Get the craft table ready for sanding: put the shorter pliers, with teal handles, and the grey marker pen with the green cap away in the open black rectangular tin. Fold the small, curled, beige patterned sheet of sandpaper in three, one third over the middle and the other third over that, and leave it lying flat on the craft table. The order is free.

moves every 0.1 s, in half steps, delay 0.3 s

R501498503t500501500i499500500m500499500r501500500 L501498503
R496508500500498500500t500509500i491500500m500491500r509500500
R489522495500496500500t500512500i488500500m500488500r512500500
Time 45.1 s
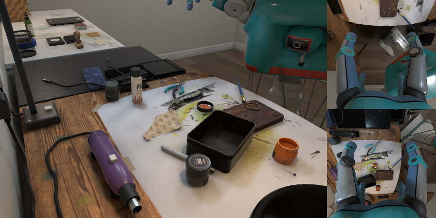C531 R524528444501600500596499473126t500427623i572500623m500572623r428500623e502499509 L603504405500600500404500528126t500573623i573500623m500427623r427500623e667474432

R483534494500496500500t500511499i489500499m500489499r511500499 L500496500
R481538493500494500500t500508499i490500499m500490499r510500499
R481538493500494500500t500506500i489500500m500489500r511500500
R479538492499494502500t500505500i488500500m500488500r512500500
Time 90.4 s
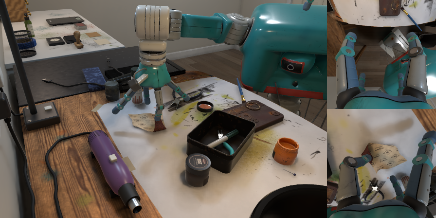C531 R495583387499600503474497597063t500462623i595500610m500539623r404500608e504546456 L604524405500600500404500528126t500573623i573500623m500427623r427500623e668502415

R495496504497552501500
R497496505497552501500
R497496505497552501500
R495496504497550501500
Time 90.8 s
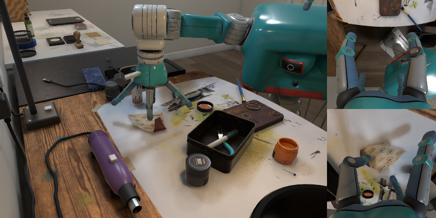C531 R494583387500600502509498600063t500462623i595500610m500539623r404500608e503546457 L604524405500600500404500528126t500573623i573500623m500427623r427500623e668502415

R498496503500532500500
hold
hold
hold
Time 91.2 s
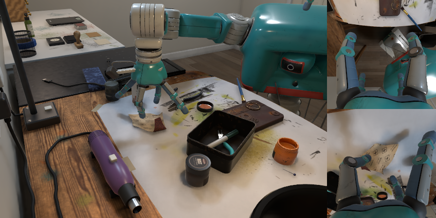C531 R493582388500600500548500588063t500462623i595500610m500539623r404500608e503546458 L604524405500600500404500528126t500573623i573500623m500427623r427500623e668502415

R493506503503512499500
R489514507505522496500
R490520505504516498500
R495518504
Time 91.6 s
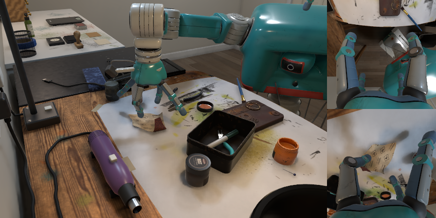C531 R493582388500600500550500587063t500462623i595500610m500539623r404500608e503546458 L604524405500600500404500528126t500573623i573500623m500427623r427500623e668502415

R499518502
R499516502
R499512502
R501508503
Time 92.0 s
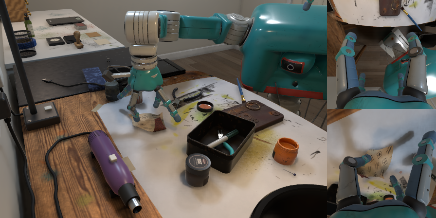C531 R491587389502600503559497581063t500462623i595500610m500539623r404500608e502548458 L604524405500600500404500528126t500573623i573500623m500427623r427500623e668502415

R502506501
R502508501
R502508501501500498500
Rt500499500
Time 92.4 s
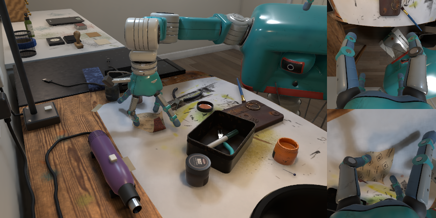C531 R491590389502600502559497581063t500462623i595500610m500539623r404500608e502549458 L604524405500600500404500528126t500573623i573500623m500427623r427500623e668502415

hold
hold
R500508500t500502500i501500499m500497499r501500501
R498506499504500498500t500503500i499500501m500494499r504500503
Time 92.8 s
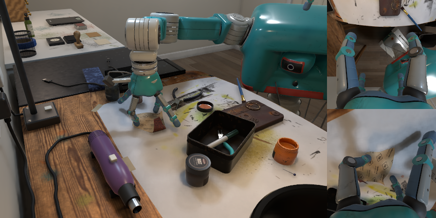C531 R491590389502600501559498581063t500462623i595500610m500539623r404500608e502549459 L604524405500600500404500528126t500573623i573500623m500427623r427500623e668502415

R498506496t500503500i498500502r505500504
R498506496t500503500i498500502m500496500r505500504
R498506496504500498500t500503501i498500502m500497500r504500503
Rt500502501m500497500r504500503
R498506499504498498500t500502501i498500501m500497500r504500503
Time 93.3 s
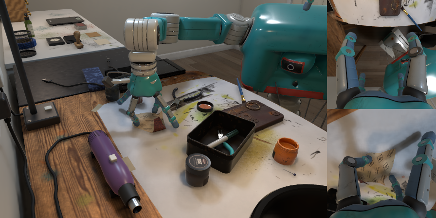C531 R491590388502600502559497581056t500465622i594500611m500534622r407500611e502549458 L604524405500600500404500528126t500573623i573500623m500427623r427500623e668502415

R498506499m500497500
R498506496504500498500t500502501m500497500
R498506496504500498500m500497500
R498506496505500496500t500501501m500497500r501500501
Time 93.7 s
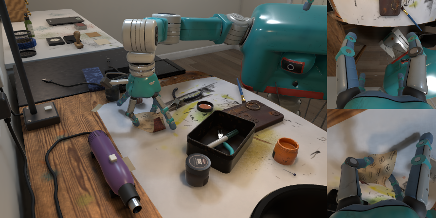C531 R490590387502600503559496581048t500469622i590500614m500531622r412500615e504549455 L604524405500600500404500528126t500573623i573500623m500427623r427500623e668502415

R498506496508500495500t500501501m500497500
R499506497508498495500m500497500
R498506499505498496500t500500501m500497500
R498506499t500500501m500497500
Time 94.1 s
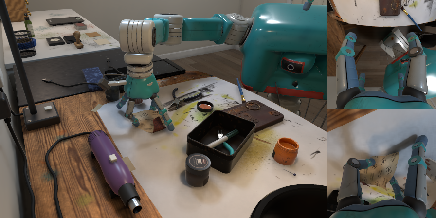C531 R489590386503600504559495580041t500473621i587500616m500528622r413500616e505549453 L604524405500600500404500528126t500573623i573500623m500427623r427500623e668502415

R498506496504500498500m500497499
R498506496507500497500t500500501m500497499
R499506497
R498506496505500496500m500498500
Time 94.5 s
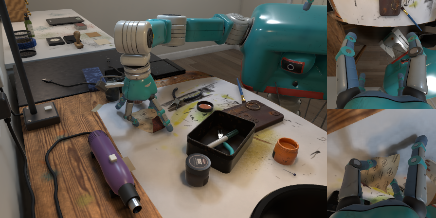C531 R488590385505600506559492580033t500477621i587500616m500524622r414500616e508549449 L604524405500600500404500528126t500573623i573500623m500427623r427500623e668502415

R497506498505500496500m500498500
Rt500497502
Rm500498500
Rt500497503
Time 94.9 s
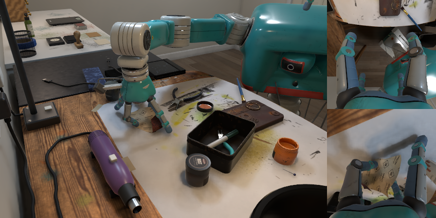C531 R488590384507599509559488580027t500481620i587500616m500522622r414500616e512548444 L604524405500600500404500528126t500573623i573500623m500427623r427500623e668502415

hold
Rm500498500
R502502501494500506500t500497502
R502500504486502510500t500498502m500498500
R503496507484502511500m500498500
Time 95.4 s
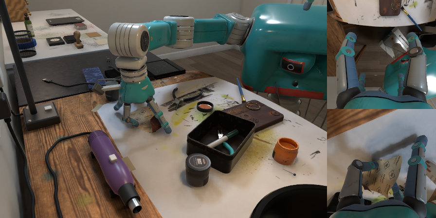C531 R488590384507599510559488580024t500482620i587500616m500520622r414500616e513548444 L604524405500600500404500528126t500573623i573500623m500427623r427500623e668502415

R504492505486500510500t500499501
R503492502485500512500m500498499
R502492504480498513500t500501500
R504492505480490513500m500498500
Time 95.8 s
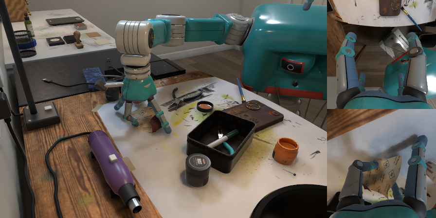C531 R488590384501600502560498580024t500481622i587500616m500519622r414500616e506549452 L603524405500600500404500528126t500573623i573500623m500427623r427500623e668502415

R504494505485484509500m500499500
R505496503491480506500t500501500m500499500
R504496505495476504500m500499500
R504496505496474502500t500500501i510500492m500501502r490500492
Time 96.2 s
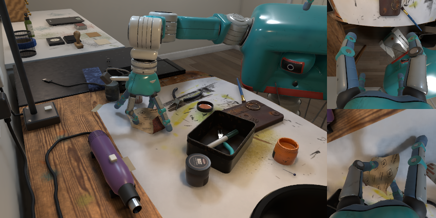C531 R489589384492599487555515582021t500482622i587500616m500517621r414500616e499548463 L603524405500600500404500528126t500573623i573500623m500427623r427500623e668502415

R504498505497472501500i509500493m500500501r491500493
R504498505497470501500t500501500i506500495m500498500r496500497
R502496504497470501500t500502500i504500496m500499500r496500497
R503496502497468501500t500503499i501500499m500496498r500500499
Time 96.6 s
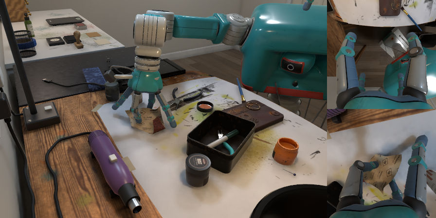C531 R489589385492598482540520590021t500482622i590500614m500517622r409500613e498548467 L604524405500600500404500528126t500573623i573500623m500427623r427500623e668502415

R505498503498466499500t500502501i502500498m500499501r498500498
R504498505498466499500t500501500i501500500m500498500r499500499
R502498504498468499500t500501499i497500503m500497499r502500502
R501496503499478502500t500501500i500500499m500499500r499500499
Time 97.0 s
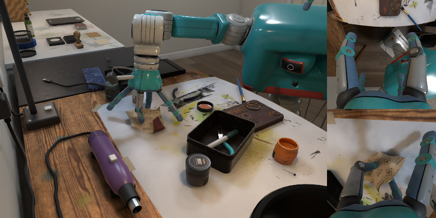C531 R490589385495598479521522595018t500484622i595500609m500515622r406500610e497549468 L604524405500600500404500528126t500573623i573500623m500427623r427500623e668502415

R502496501t500503500i499500501m500497499r502500502
Ri499500501r504500503
Rt500499500i502500498m500500501r499500499
Rt500499501i503500497m500502502r497500498
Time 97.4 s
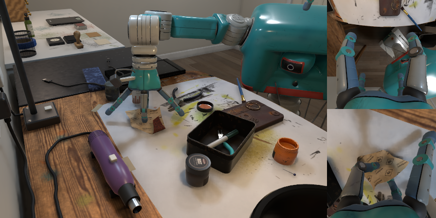C531 R491589386500597477498523597013t500486622i594500611m500513622r405500610e497549469 L603524405500600500404500528126t500573623i573500623m500427623r427500623e668502415

hold
hold
Ri502500498
hold
